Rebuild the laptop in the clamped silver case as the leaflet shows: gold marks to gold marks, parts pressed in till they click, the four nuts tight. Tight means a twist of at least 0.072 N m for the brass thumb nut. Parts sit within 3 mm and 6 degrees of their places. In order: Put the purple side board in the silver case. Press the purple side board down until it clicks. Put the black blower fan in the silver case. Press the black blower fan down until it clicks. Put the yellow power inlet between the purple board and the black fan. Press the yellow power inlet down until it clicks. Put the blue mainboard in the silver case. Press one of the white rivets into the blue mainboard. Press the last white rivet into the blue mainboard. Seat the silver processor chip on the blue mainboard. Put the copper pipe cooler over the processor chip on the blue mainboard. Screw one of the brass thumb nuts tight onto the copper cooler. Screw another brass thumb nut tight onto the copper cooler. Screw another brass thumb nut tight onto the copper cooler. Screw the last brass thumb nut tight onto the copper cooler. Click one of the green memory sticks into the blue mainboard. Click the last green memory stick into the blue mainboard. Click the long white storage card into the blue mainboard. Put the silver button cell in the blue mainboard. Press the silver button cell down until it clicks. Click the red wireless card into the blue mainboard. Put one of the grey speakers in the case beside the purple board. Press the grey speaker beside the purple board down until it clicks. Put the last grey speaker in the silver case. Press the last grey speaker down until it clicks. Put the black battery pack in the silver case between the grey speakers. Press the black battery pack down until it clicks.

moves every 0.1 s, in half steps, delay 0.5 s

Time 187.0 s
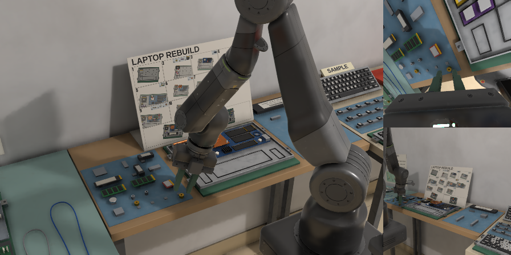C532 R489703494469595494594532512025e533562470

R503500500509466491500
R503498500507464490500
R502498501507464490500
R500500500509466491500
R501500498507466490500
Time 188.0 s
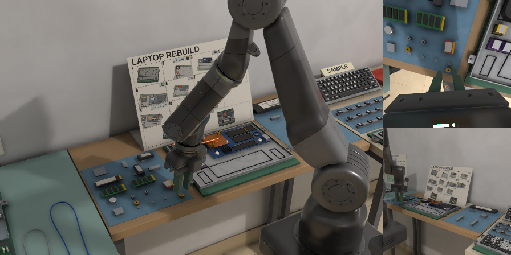C532 R489704494488599498568510573025e529563466

R503500500502480494500
R503500500501488496500
hold
hold
R500510503
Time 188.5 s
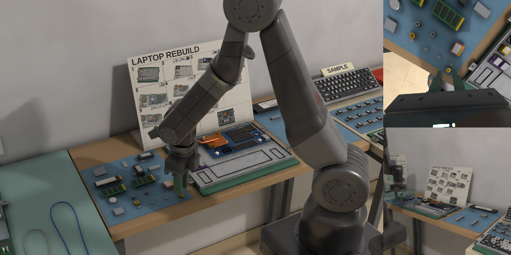C532 R489703493497600500540501591025e527564465

R502522504499502502500
R502526504
R503522502
R503514500
R503504500
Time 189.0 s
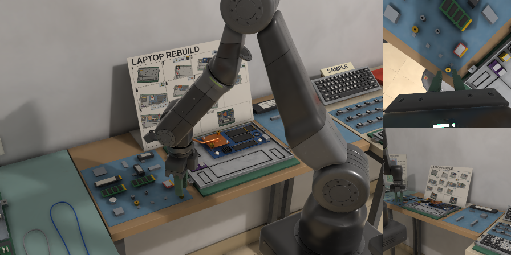C532 R489704493501600500531500595025e525565465

hold
R503498500500500500475
hold
hold
hold
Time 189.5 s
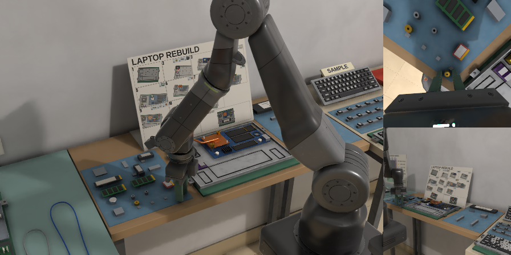C532 R489709494500600500532500595025e521568467

hold
hold
hold
hold
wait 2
R502480501
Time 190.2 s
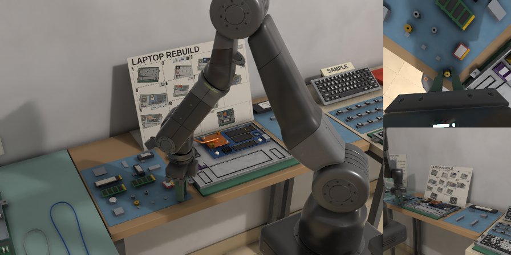C532 R489709494500600500532500595013e521568467

R502462504500496500500
R514450518500480500500
R525450538500458500500
R538466564500430503500
R549488585502408501500
R558498594501398498500
R560500595501394498500
R560500595503394500500
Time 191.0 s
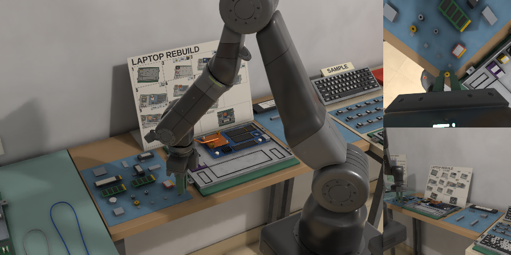C532 R490703496500600500525500597012e527564466

R558500597503394500500
R557500595503394500500
R557500595503394500500
R558500594503396500500
R556500587501402498500
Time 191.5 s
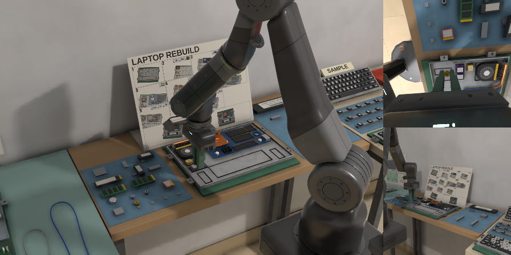C532 R503698518500600499446501584012e535563477

R542506568501424498500
R528512543500450500500
R513510519500474500500
hold
hold
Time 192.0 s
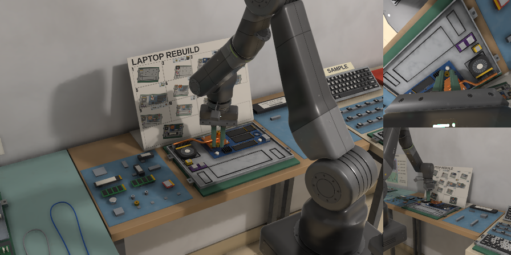C532 R518698544500600500400500501012e541566492

hold
R501500498
hold
hold
hold
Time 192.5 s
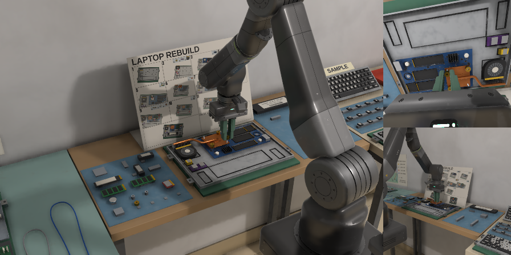C532 R525701554500600500408500460012e543569500

R501502498
R501506498502500501500
R501506498
R501506498
R501506498
R501504498
R501502498
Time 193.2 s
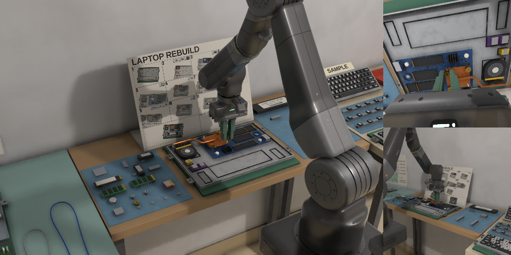C532 R525701554500600500408500460012e543569500

hold
hold
R501500498500548500500
R501500498500594500500
R502500497500610500500
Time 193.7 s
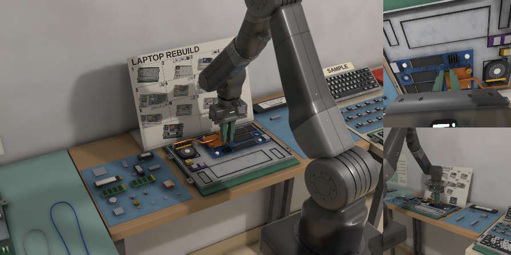C532 R525703554499600501408500460012e542570501

R502500497500612500500
R502500497500612500500
R501500496499612502500
R501500496499612502500
R501500496499612502500
R501500496500612500500
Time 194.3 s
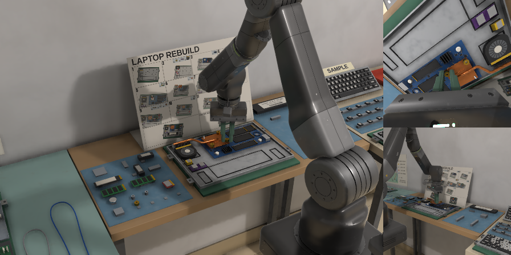C532 R525703554500600501401500514012e542570501

R501500496500612500500
R501500496499610502500
R499500494499610502500
R499500494499612502500
R499500494499612502500
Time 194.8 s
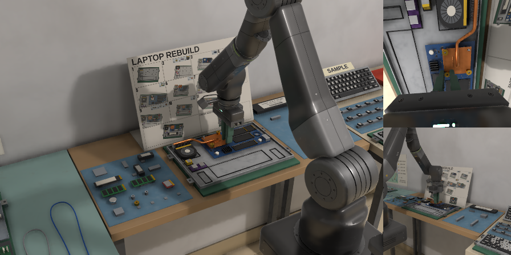C532 R525703554500600501464499593012e542570500

R498500496499612502500
R498500496499612502500
R498500496499612502500
R497500498499612502500
R497500498499612502500
